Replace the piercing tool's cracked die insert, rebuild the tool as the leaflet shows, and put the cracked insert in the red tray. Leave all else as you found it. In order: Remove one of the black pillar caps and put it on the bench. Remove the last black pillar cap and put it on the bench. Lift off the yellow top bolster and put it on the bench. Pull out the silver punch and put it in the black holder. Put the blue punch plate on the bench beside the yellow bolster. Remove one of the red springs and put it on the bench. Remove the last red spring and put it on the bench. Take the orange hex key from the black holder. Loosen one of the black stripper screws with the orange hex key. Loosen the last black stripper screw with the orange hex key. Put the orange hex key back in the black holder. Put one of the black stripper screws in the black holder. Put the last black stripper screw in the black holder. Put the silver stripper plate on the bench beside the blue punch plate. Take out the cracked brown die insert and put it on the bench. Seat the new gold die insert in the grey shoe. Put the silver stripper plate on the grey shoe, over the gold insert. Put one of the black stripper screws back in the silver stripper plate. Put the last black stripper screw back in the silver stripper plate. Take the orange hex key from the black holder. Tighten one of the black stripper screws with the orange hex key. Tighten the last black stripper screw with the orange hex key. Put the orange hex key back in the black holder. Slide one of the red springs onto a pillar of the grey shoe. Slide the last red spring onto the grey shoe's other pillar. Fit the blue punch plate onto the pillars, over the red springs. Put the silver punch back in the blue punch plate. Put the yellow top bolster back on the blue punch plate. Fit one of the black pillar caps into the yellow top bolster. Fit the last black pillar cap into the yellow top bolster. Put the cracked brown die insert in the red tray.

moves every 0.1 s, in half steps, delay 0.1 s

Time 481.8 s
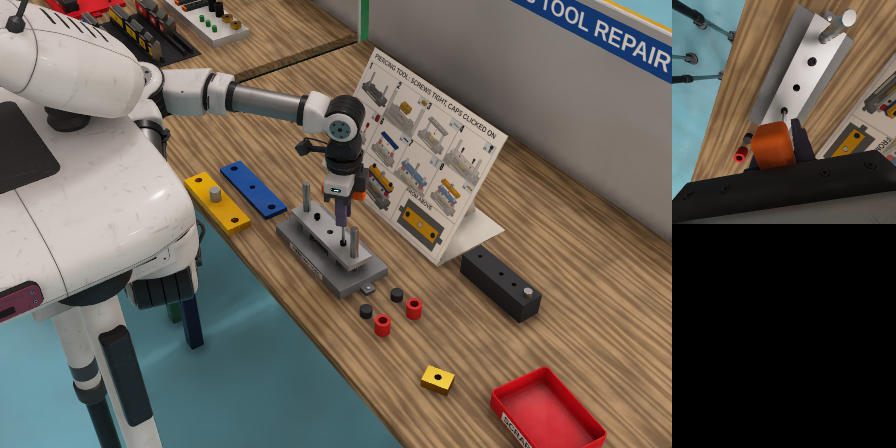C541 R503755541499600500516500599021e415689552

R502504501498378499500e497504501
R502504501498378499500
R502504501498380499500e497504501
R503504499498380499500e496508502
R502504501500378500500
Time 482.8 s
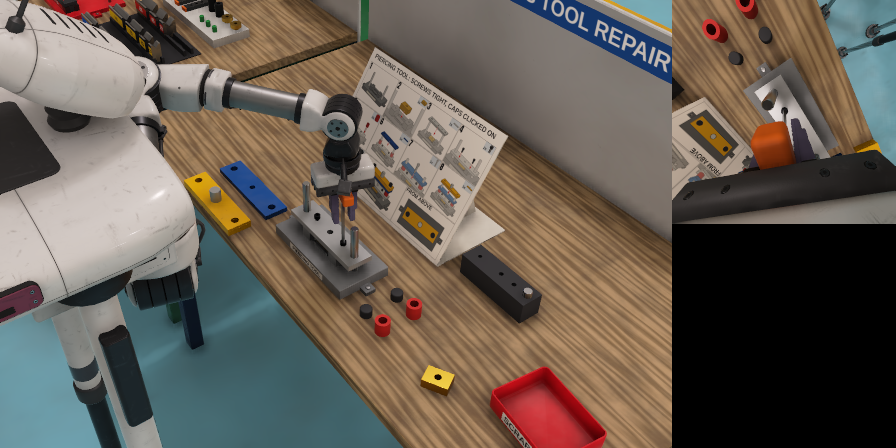C541 R503755541501600499411501454021e414686551

R500504500501408498500
R500504500498442499500
hold
hold
hold
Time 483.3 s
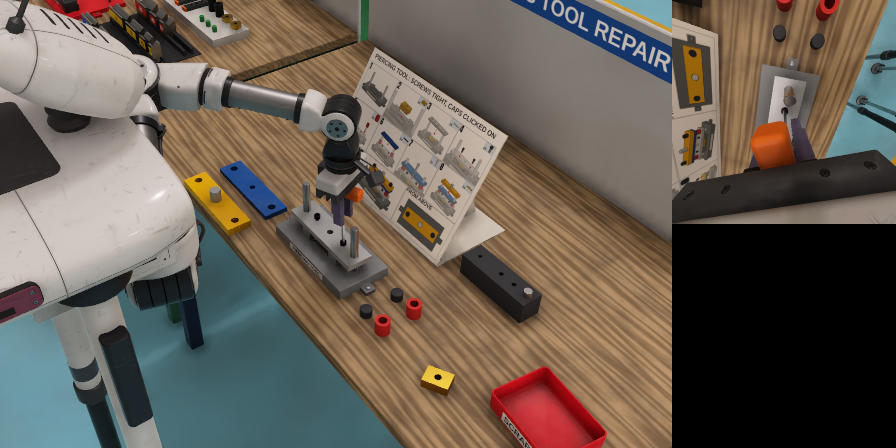C541 R503755541501600500447501415021e414685550

R501490498
R501478498500506500500
R501474498500534500500
R500484500500568500500
R500492500500596500500
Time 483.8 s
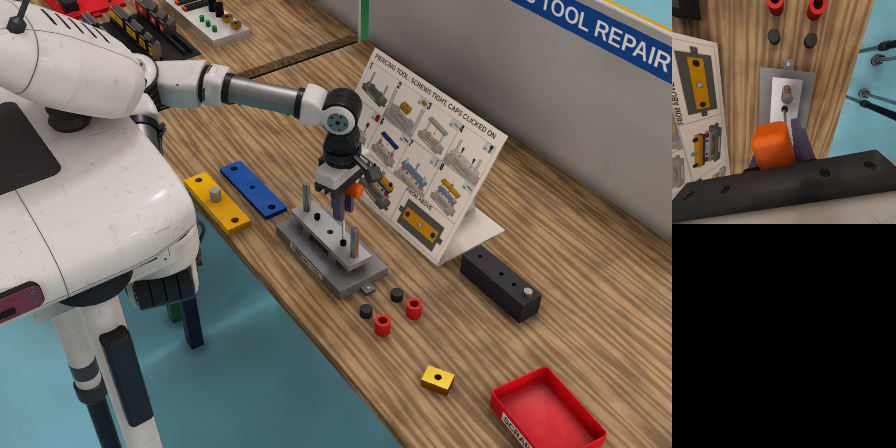C541 R503751541501600500429501429021e413686550

R502492501500612500500
R501490498500618500500e504536512
R501490498500618500500e505540513
R500492500502618501500
R500492500502620501500
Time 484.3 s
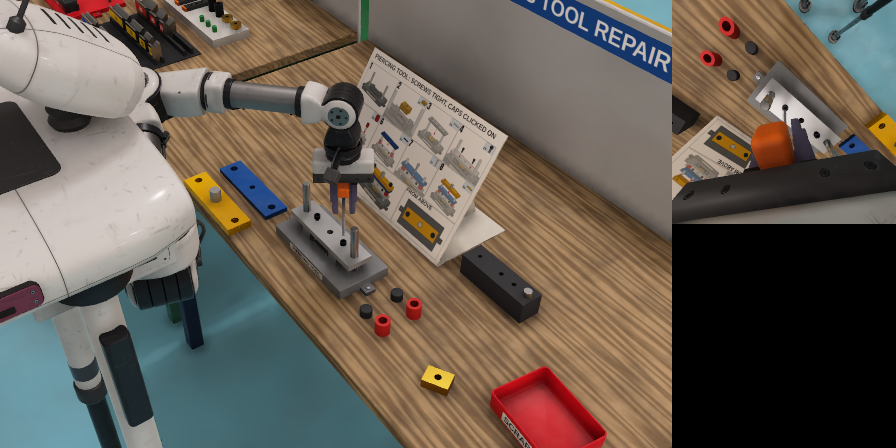C541 R503749541500600499403501522021e414694553

R500492500500620500500
R499494497500620500500
R498498499500620500500
R499500497500620500500
R500500500500620500500e505516503
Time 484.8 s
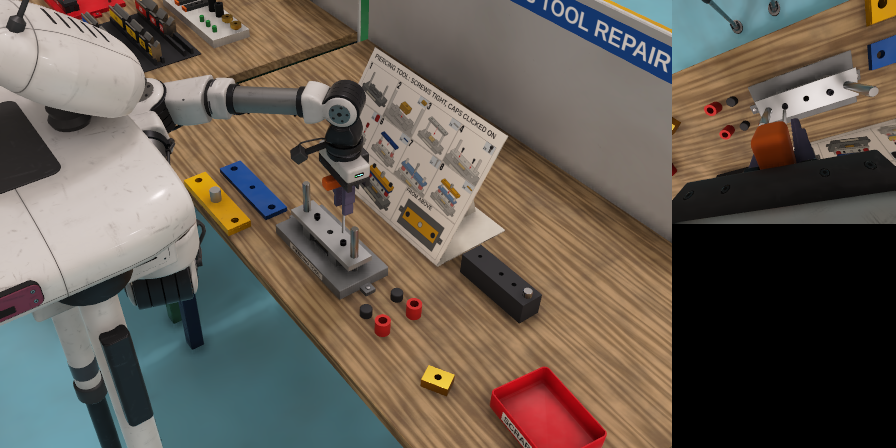C541 R503748541499600499462500592021e416700555

R498500499500620500500e498494499
R498500499500620500500
R497500501500620500500
R499500502500620500500e498496499
R501500503502620501500e497486498
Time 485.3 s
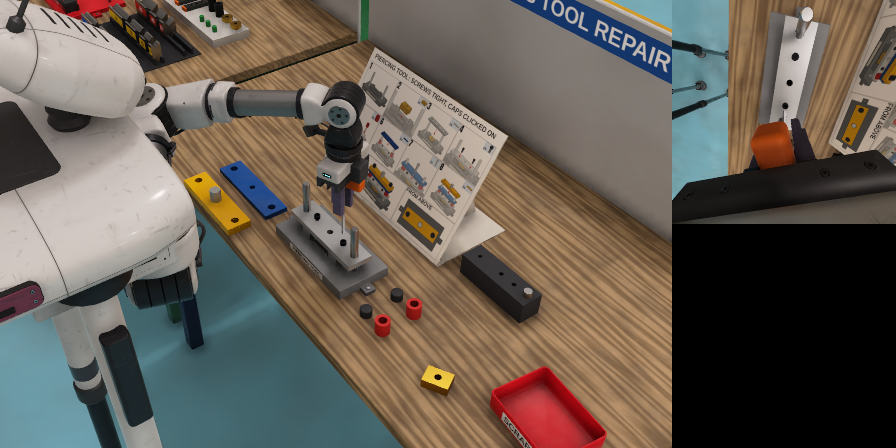C541 R503748541499600500562500579021e416702555

R500498500502620501500
R500500500500620500500
R499500502500620500500e494496498
R499500502500618500500
R500498500500618500500e496500499
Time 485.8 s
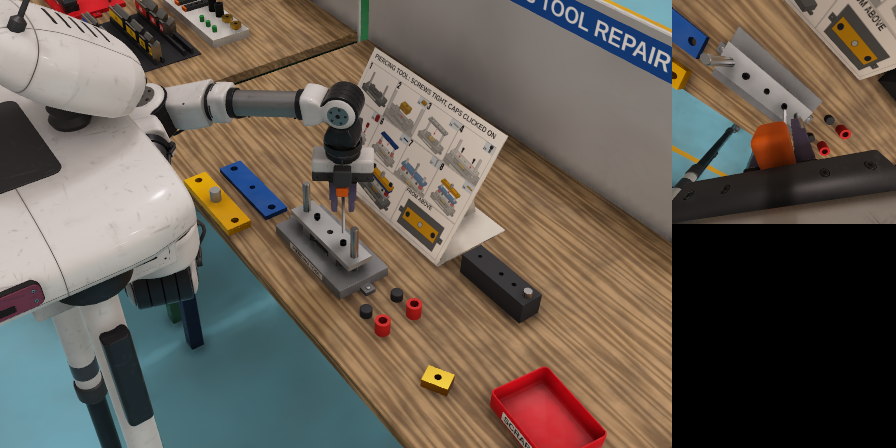C541 R503748541500600502599500485021e416702555

R500500500500618500500
R502500501502610501500e498494499
R500500500502592501500e497486498
R500498500500556500500
R500500500
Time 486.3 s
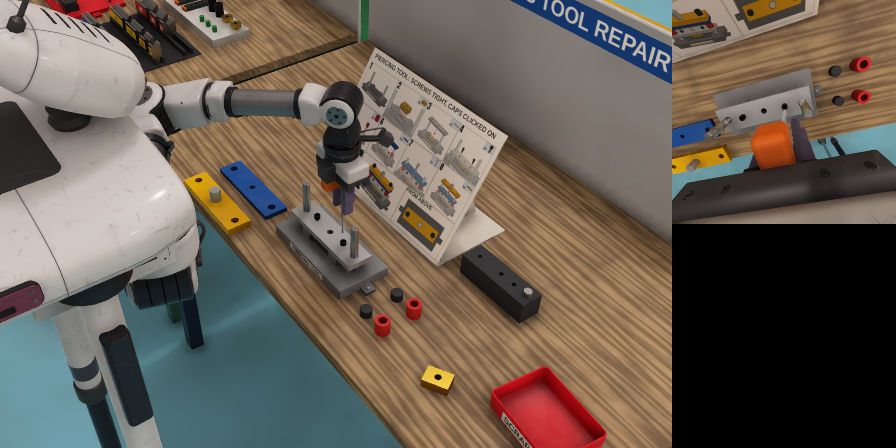C541 R503748541501600502549501413021e415702555

R500500500500504500500
R500500500
hold
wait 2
R500514500500502500500
R500528500
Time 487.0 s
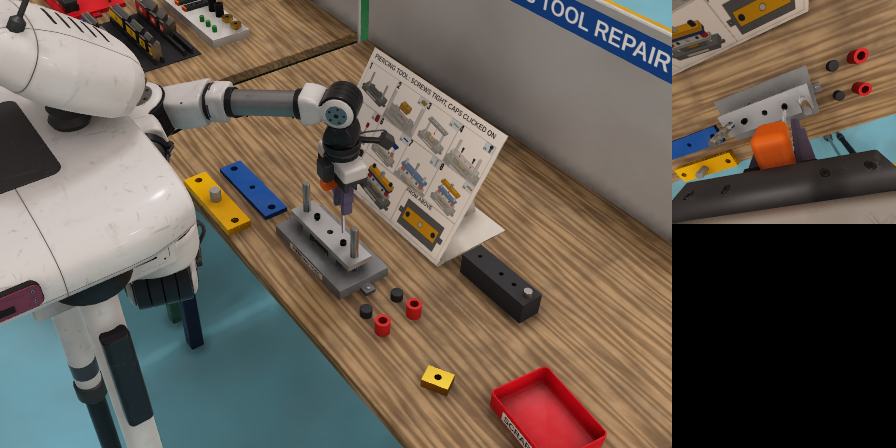C541 R503748541501600501545501411021e415702555

R500532500
R500528500
R500520500
R500516500500494500500
R500508500500466500500
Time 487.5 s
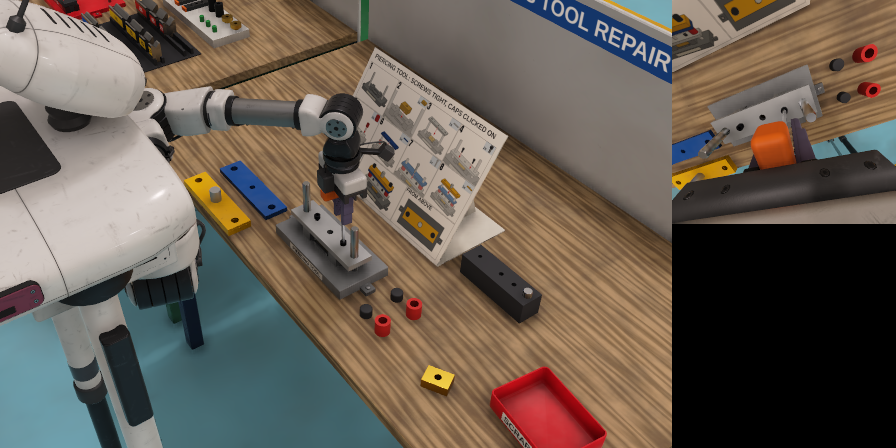C541 R503755541501600501544501410021e414705555

R500504500500432500500
R500504500498402499500
R500504500498386499500
R500504500498380499500
R500504500500378500500
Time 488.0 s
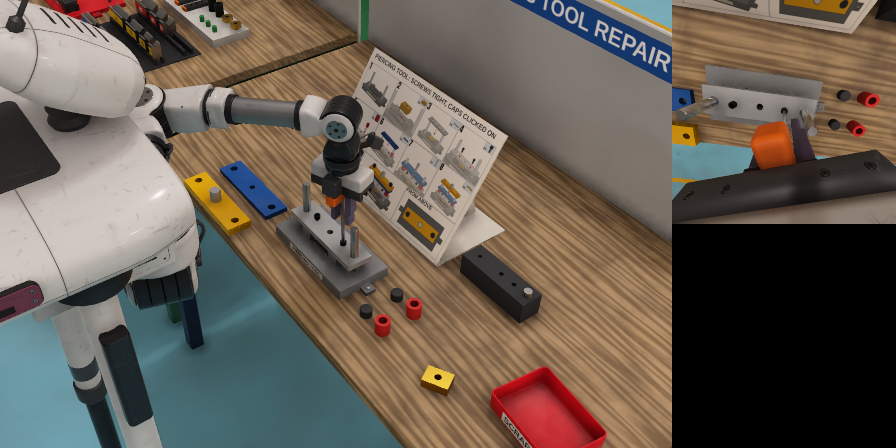C541 R503755541501600502592500462021e414701555

R501504498500378500500
R501504498500378500500
R501504498498380499500
R501504498498380499500
R501504498498378499500
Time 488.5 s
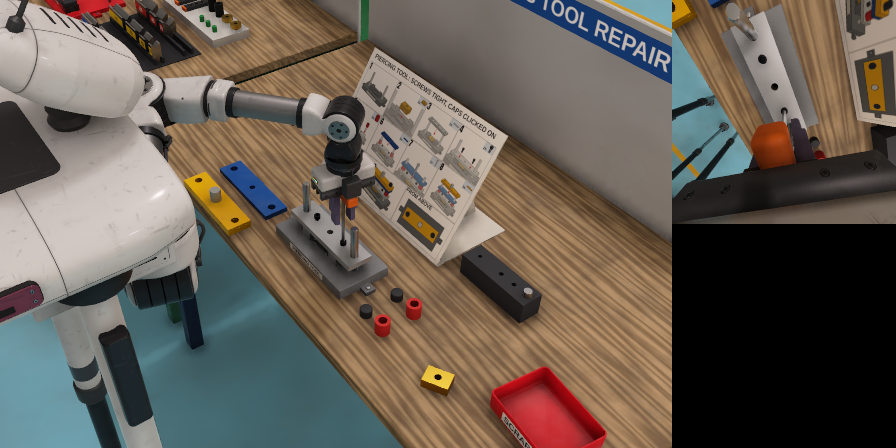C541 R503755541499600502585500553021e415695554

R501504498498378499500
R503504499498378499500
R503504499498378499500
R503504499498380499500e499484494
R503504499498380499500e497504501
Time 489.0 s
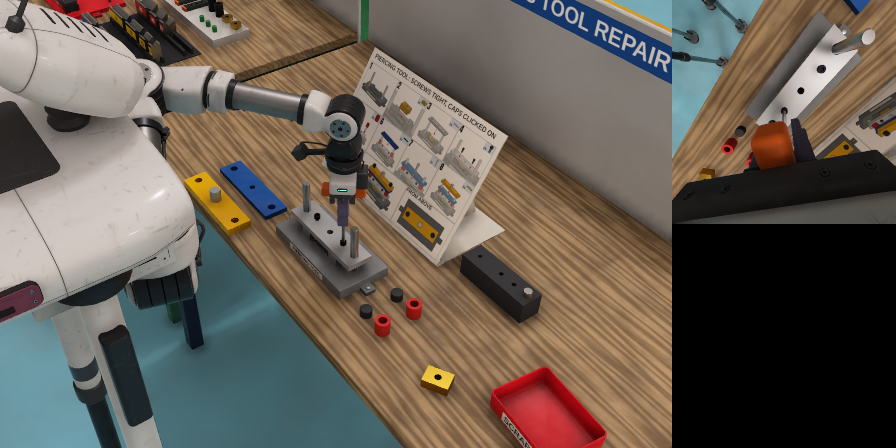C541 R503755541499600500485500599021e415686551

R502504501498378499500
R502504501498378499500e497504501
R502504501498378499500e494506501
R502504501498378499500e497498498
R500504500499378497500e496504499
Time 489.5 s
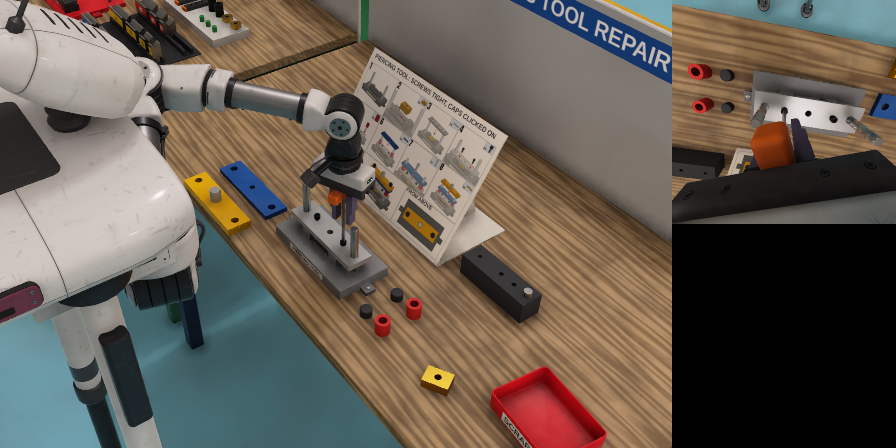C541 R503755541500600499407500536021e414686551

R500504500501380498500e494506501
R502504501500380500500
R502504501498380499500e500502500
R502504501498390499500e496508502
R500504500499406497500
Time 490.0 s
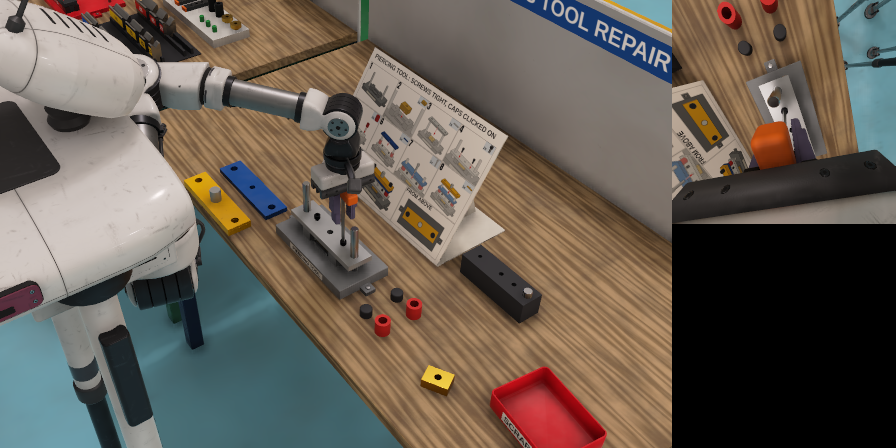C541 R503755541501600499416501445021e414686551

R500504500500442500500
R502504501500476500500
R502504501
hold
R500502500
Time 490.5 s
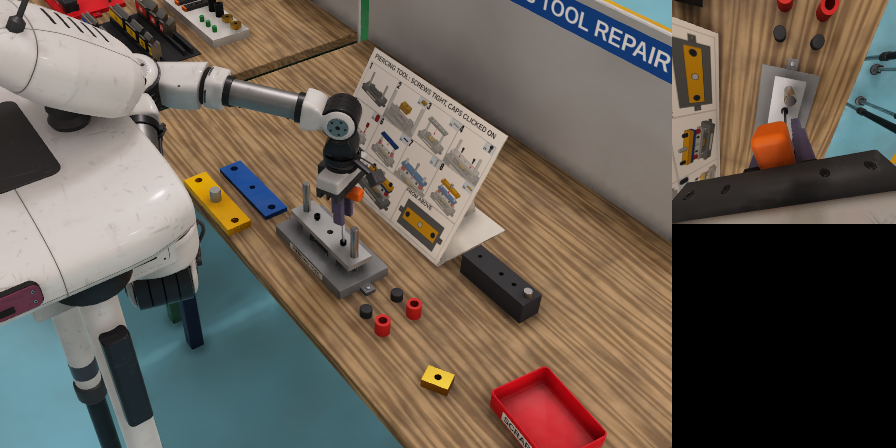C541 R503755541501600499448500415021e414685550

R501490498
R501478498501506498500
R501476498500534500500e499506502
R500484500500568500500e499526509
R502490501500598500500
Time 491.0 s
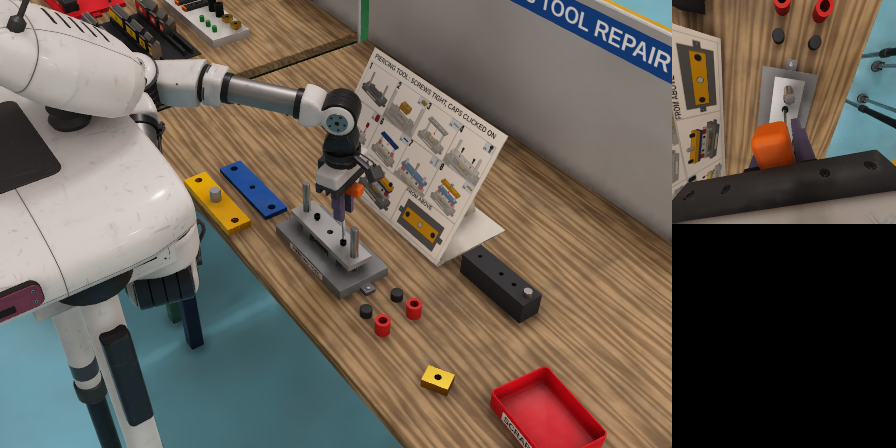C541 R503752541502600500441501420021e413684550

R502492501502612501500
R501490498502618501500
R499490497500618500500
R500490500500620500500
R500492500500620500500
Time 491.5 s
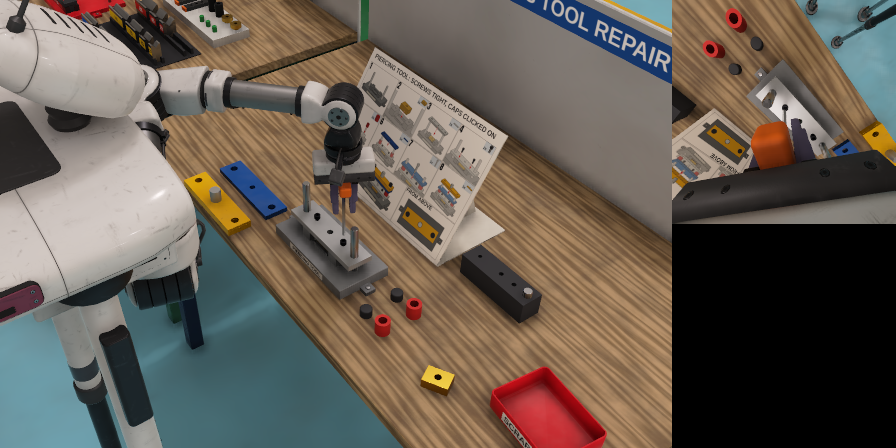C541 R503749541501600499400501502021e414692553

R500494500502620501500
R498496499502620501500
R499498497500620500500e509536508
R499498497500620500500
R500500500500620500500e505516503
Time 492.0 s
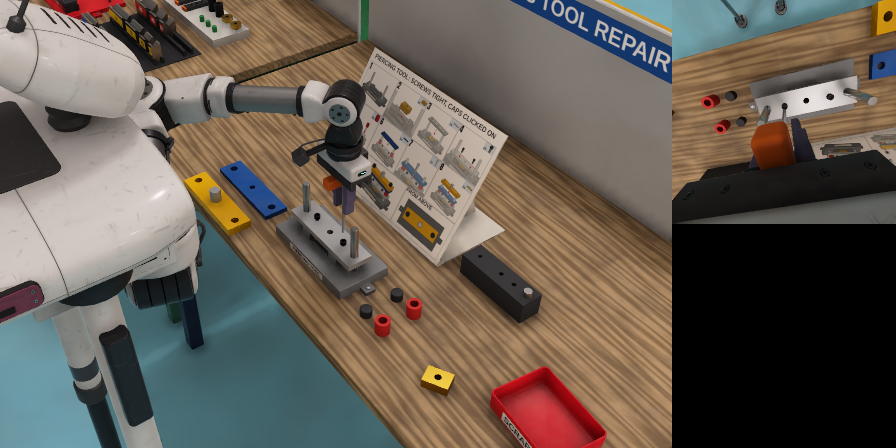C541 R503748541500600499462501592021e416702555

R498500499502620501500e501490498
R498500499500618500500
R498500499500618500500
R499500502500620500500e497492498
R499500502502620501500
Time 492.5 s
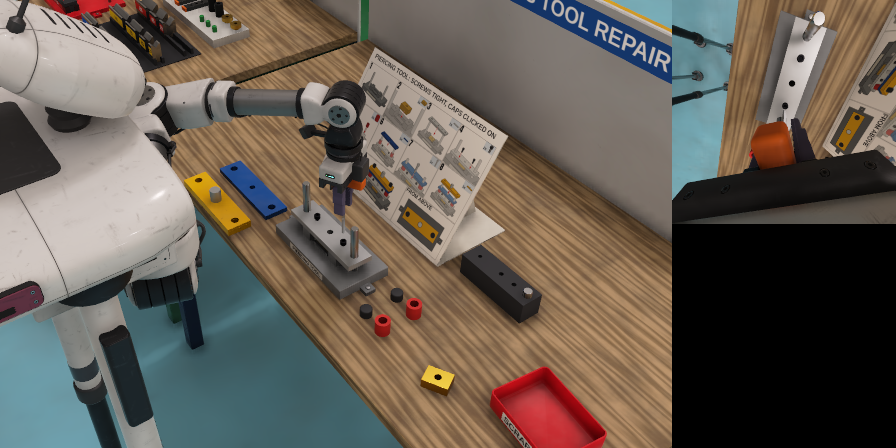C541 R503748540499600500561500579021e416702555

R499498502502620501500
R500500500500620500500e499512502
R501500503500620500500e495486497
R499500502500620500500
R500500500500620500500
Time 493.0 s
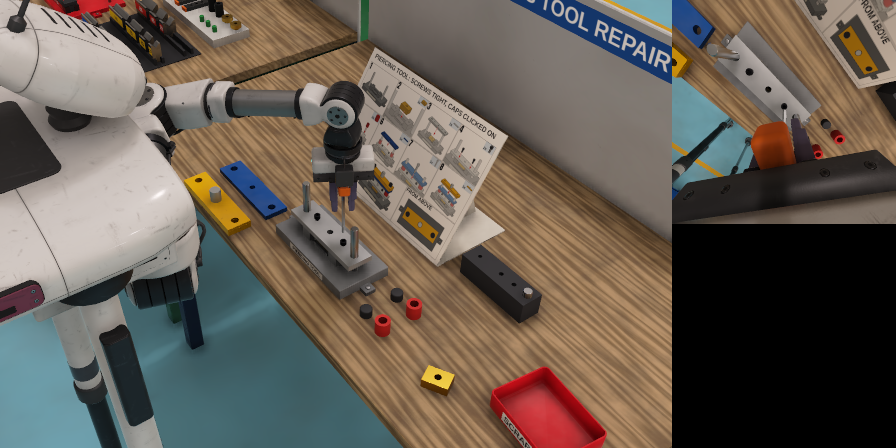C541 R503748541500600502600500496021e415701555

R500500500502618501500e501518503
R500500500502608501500e495484497
R500498500502592501500
R500498500500556500500
R502500501500522500500
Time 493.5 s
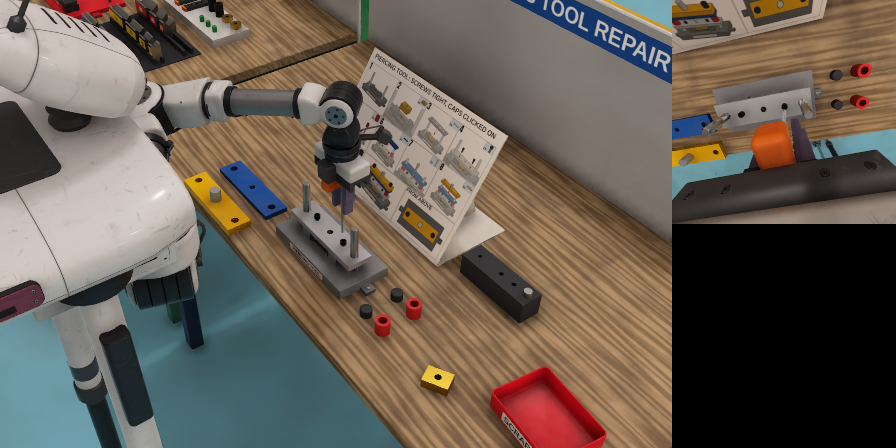C541 R503748541501600502554501416021e415701555

hold
hold
R498500499500500500500
hold
R500500500
hold
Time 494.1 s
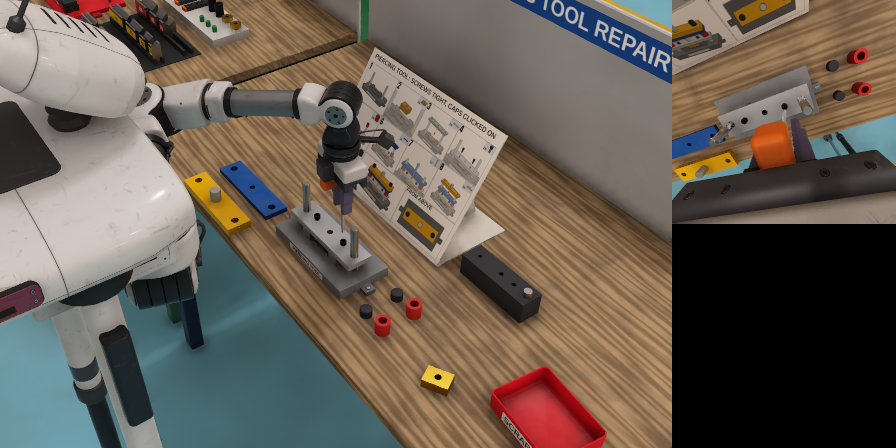C541 R503748541501600501545501411021e415702555

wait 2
R500514500500502500500
R500528500
R500532500
R500526500
R500520500
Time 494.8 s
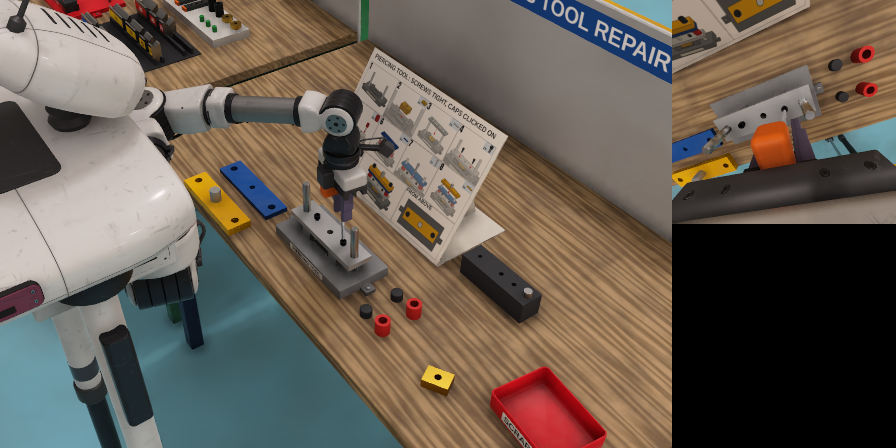C541 R503753541501600501544501410021e414705555

R500516500500494500500
R500510500500466500500
R500504500500430500500
R500504500498402499500
R500504500498388499500
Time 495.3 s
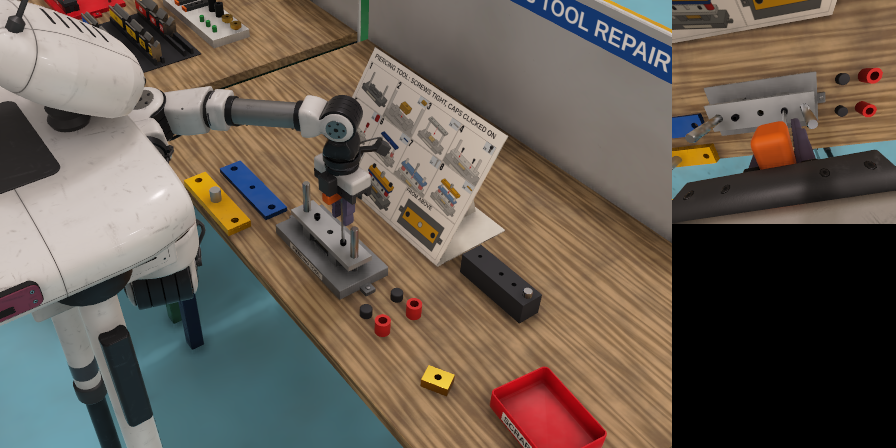C541 R503755541501600502577500436021e414704555

R500504500498380499500
R501504498500378500500
R501504498500378500500
R501504498498380499500
R501504498498380499500
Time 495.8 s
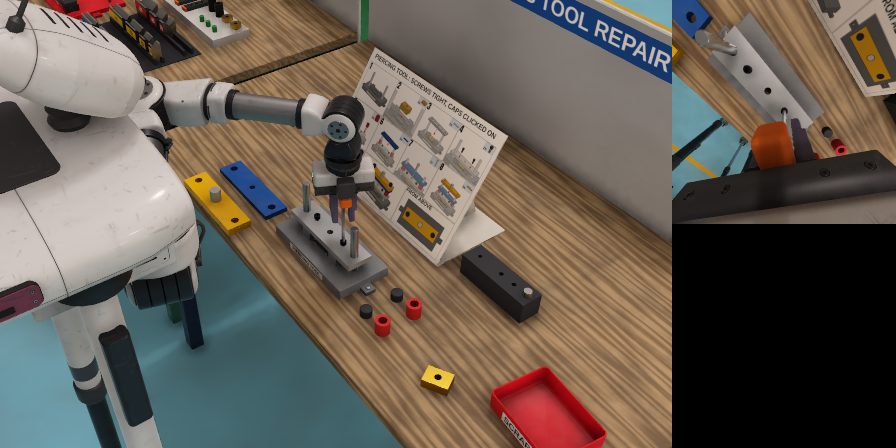C541 R503755541500600502594500534021e415697554

R503504499498378499500
R503504499498378499500
R503504499498378499500
R501504498498380499500
R503504499498380499500
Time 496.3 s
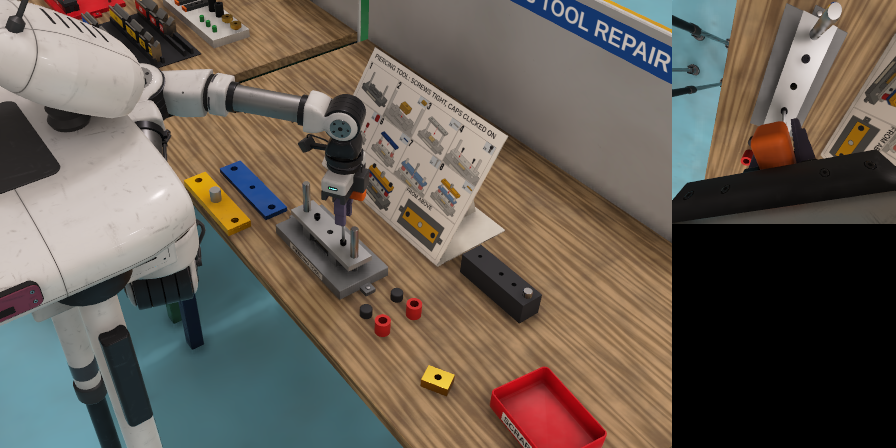C541 R503755541499600500517500599021e415689552

R503504499498378499500
R503504499498378499500e498500499
R503504499498378499500
R503504499498380499500e495512504
R500504500498380499500e495512504
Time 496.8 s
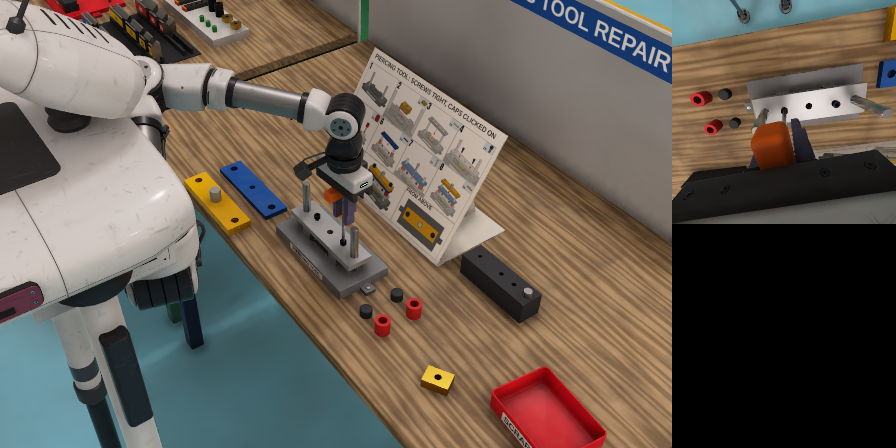C541 R503755541499600499429500571021e415686551

R500504500499380497500
R500504500498378499500e496504499
R502504501498378499500e497506501
R502504501498378499500
R500504500498380499500e497504501
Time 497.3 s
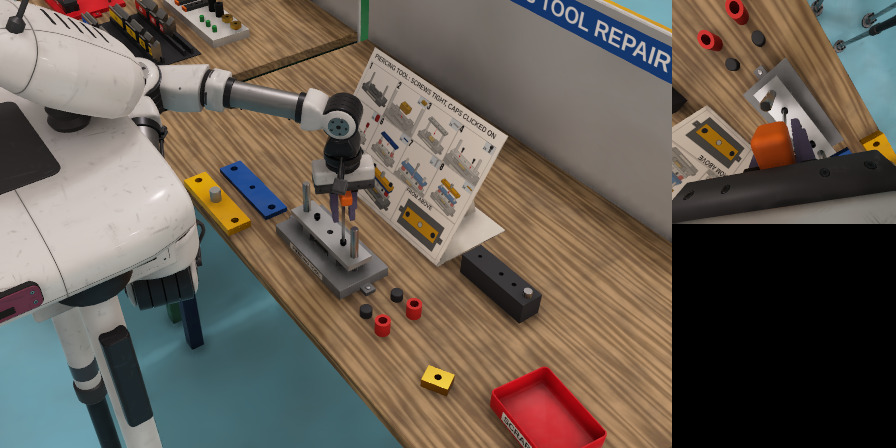C541 R503755541501600499403501474021e414687551

R500504500500390500500e498510503
R500504500500408500500
R501504498500444500500
R501504498500476500500
hold
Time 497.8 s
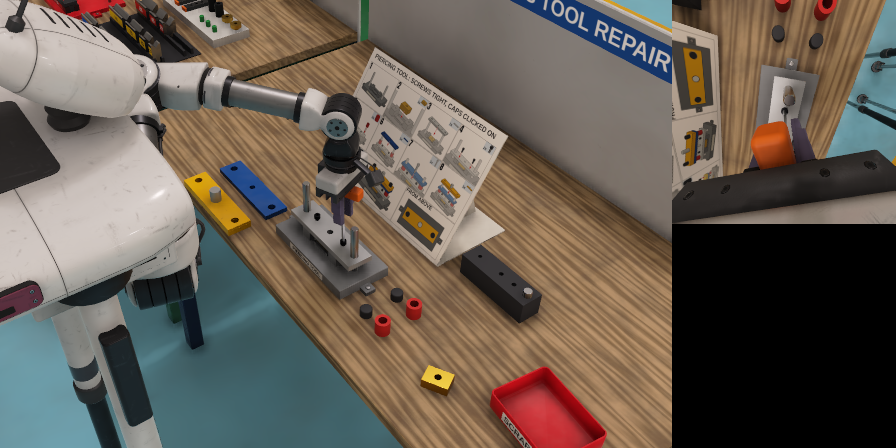C541 R503755541501600500447501415021e414685551

hold
R500490500
R500478500498506499500
R501476498498536499500
R501484498500570500500
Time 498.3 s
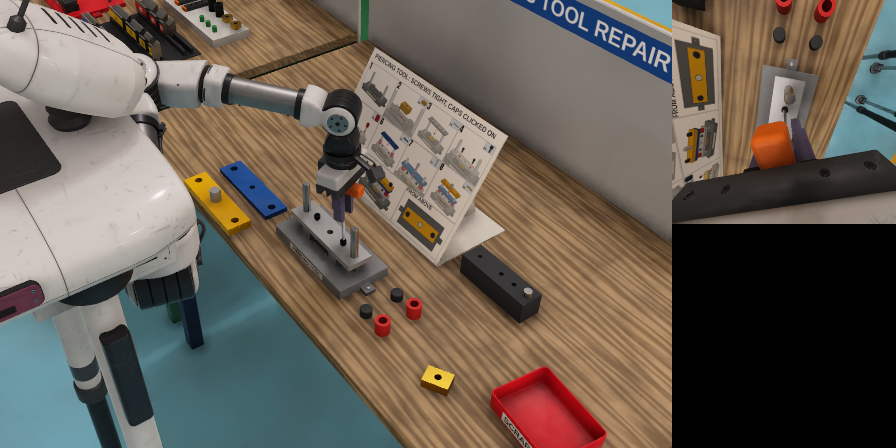C541 R503751541502600499440500420021e413685550

R501490498502598501500
R502490501502610501500e501536513
R500490500500618500500
R500490500500620500500
R500492500500620500500
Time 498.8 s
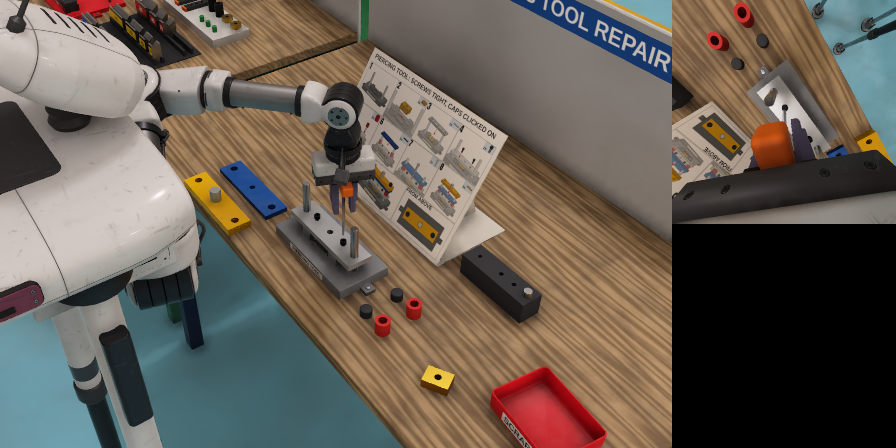C541 R503749541501600499400501503021e414693553

R500492500500618500500
R500492500500618500500
R499494497502620501500
R499498497502620501500
R498500499500620500500
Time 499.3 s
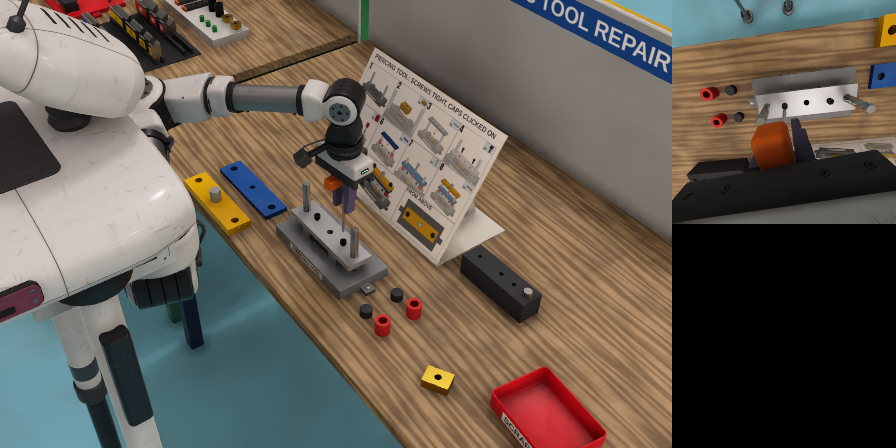C541 R503747541499600499452500588021e416699555

R500500500500620500500e503510502
R500500500500620500500e498494499
R498500499500620500500
R498500499500620500500e499510502
R500500500500620500500e496496499
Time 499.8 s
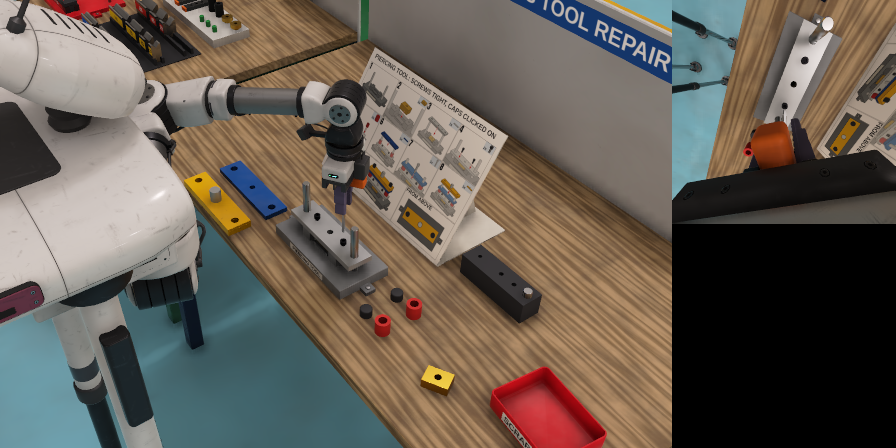C541 R503747541499600500553500585021e416702555

R499500502500620500500
R499500502500620500500
R499500502500620500500e496500499
R500500500502618501500e495482497
R499498502502618501500
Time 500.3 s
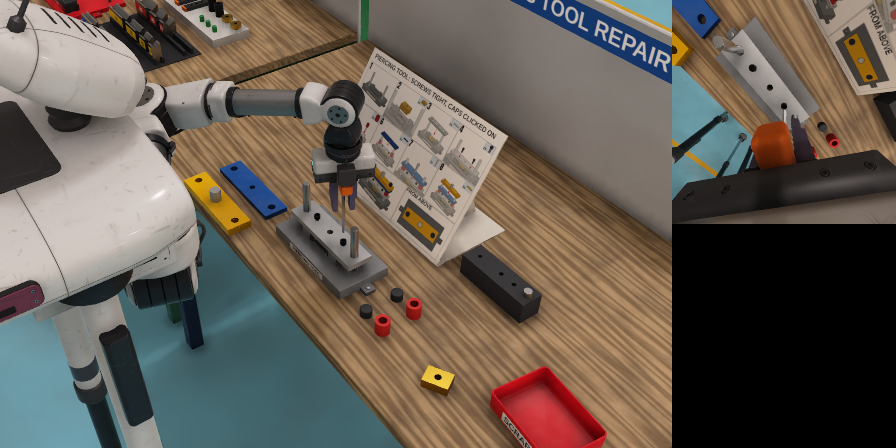C541 R503747541500600501600500496021e415701555

R500498500500620500500
R502500501500618500500e497506501
R500502500500608500500e495486497
R500500500502592501500
R500498500500556500500
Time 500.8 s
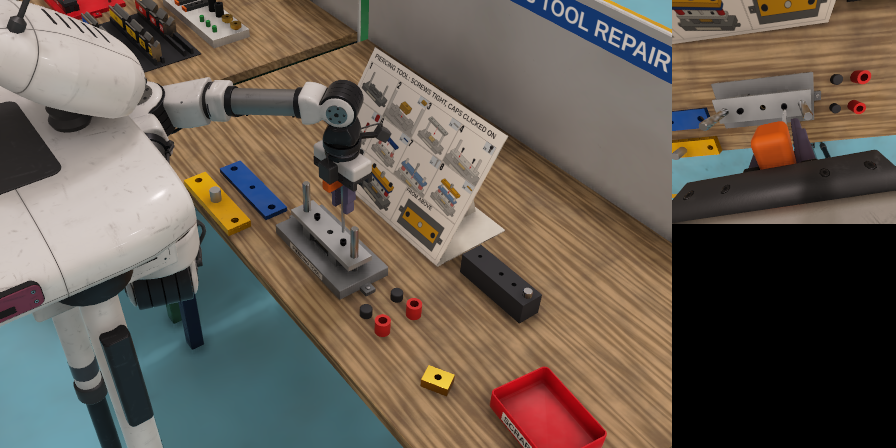C541 R503747541501600501554500416021e415701555

R500500500500522500500
R499500502500504500500
R500500500
hold
hold
hold
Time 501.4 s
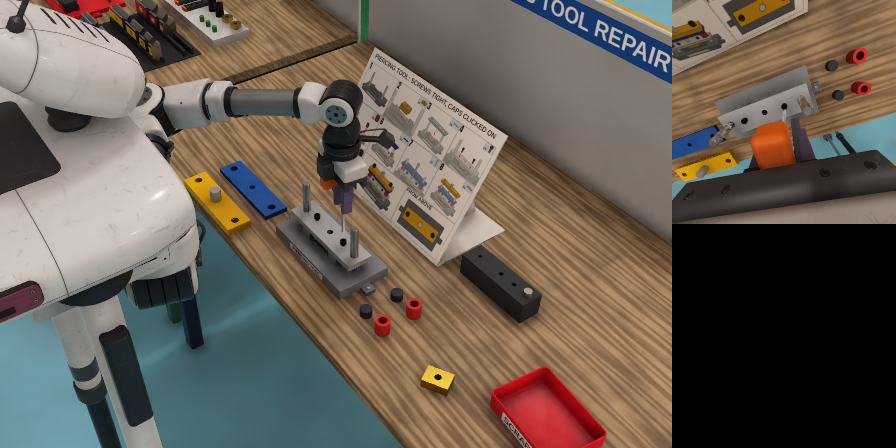C541 R503747541501600501545500411021e415702555

R500514500
R500528500500502500500
R500532500
R500526500
R500520500
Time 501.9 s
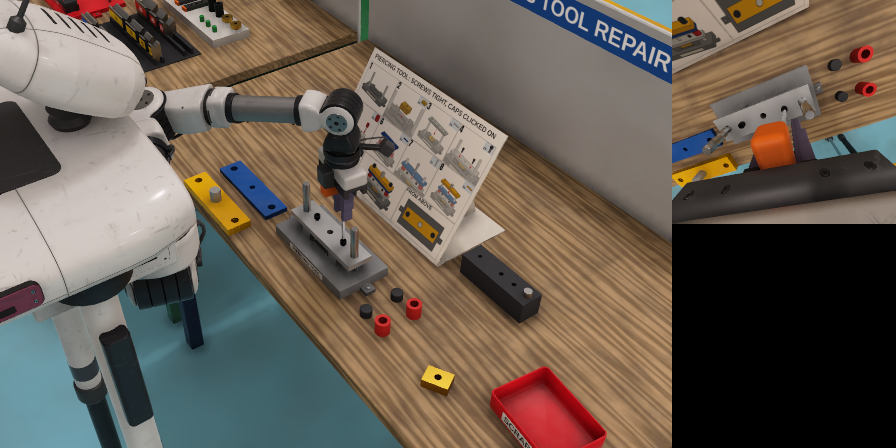C541 R503753541501600501544500410021e415705555

R500516500501494498500
R500510500500464500500
R500504500500430500500
R500504500500402500500
R500504500498388499500
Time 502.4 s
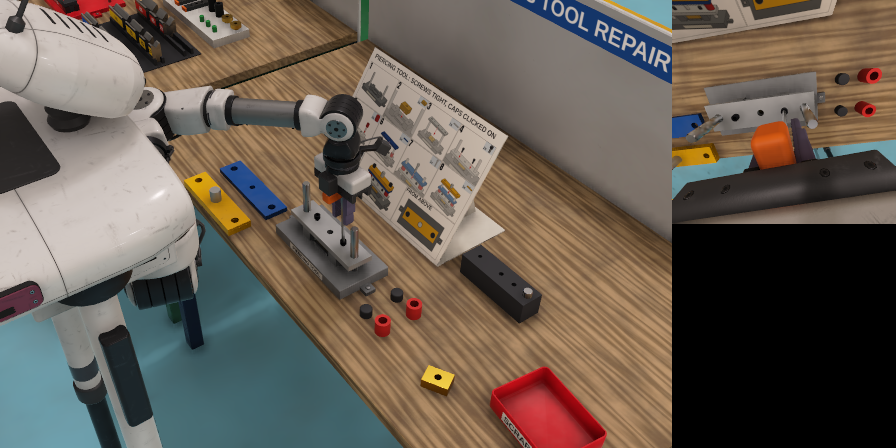C541 R503754541501600502576501436021e414703555

R500504500498380499500
R500504500498378499500
R501504498500378500500
R501504498500380500500
R501504498498380499500
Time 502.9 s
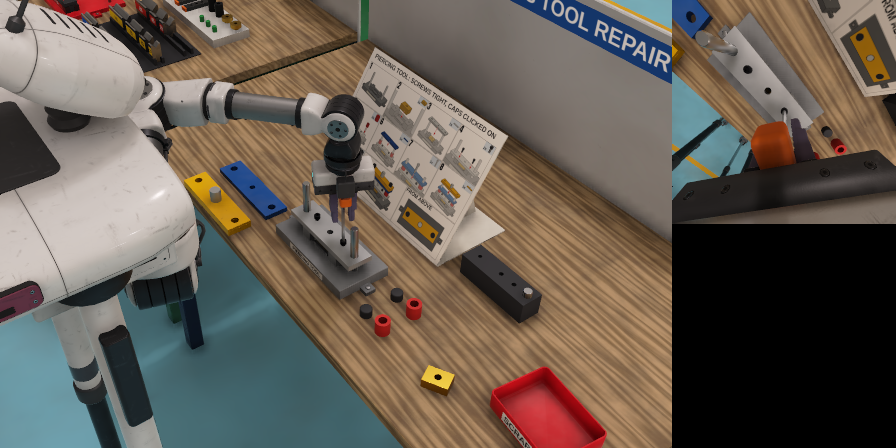C541 R503754541500600502594500534021e415697554

R501504498498378499500
R501504498498378499500
R503504499498380499500
R503504499498380499500
R503504499498378499500
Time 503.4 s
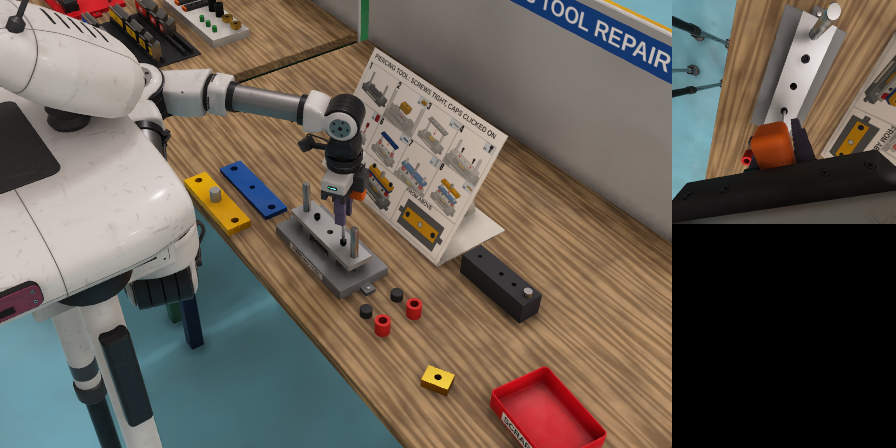C541 R503754541499600500517500599021e415689552

R503504499498378499500
R503504499498378499500e497502501
R503504499498378499500e496510502
R502504501498380499500e494506501
R502504501499380497500e494508501
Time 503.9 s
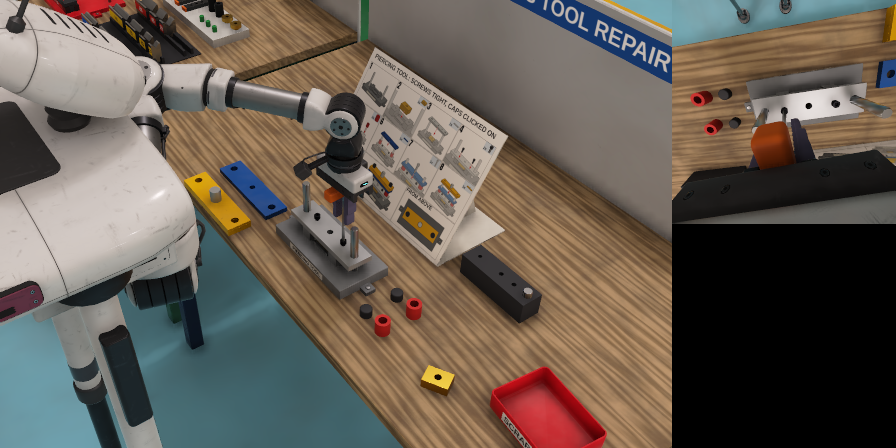C541 R503754541499600499429500571021e415687551

R502504501499378497500
R502504501498378499500e496502499
R502504501498378499500e496508502
R502504501500378500500
R502504501499380497500e498478492
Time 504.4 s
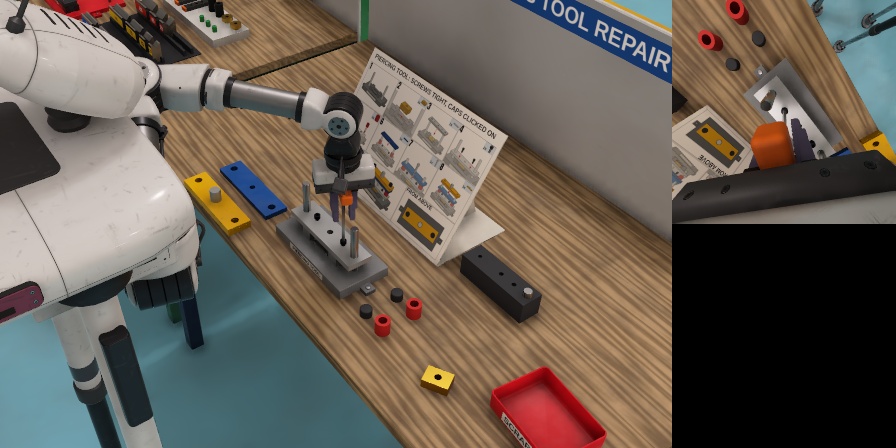C541 R503754541501600499404501474021e414687551

R500504500499392497500e494500498
R500504500498408499500e495514504
R500504500500442500500
R500504500500476500500
hold
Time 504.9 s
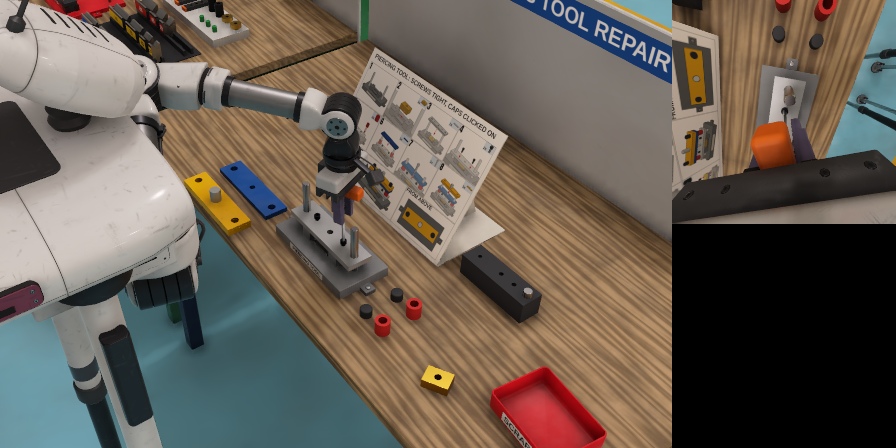C541 R503754541502600500447501415021e413685551

hold
R502490501
R501476498
R501466498
R501464498
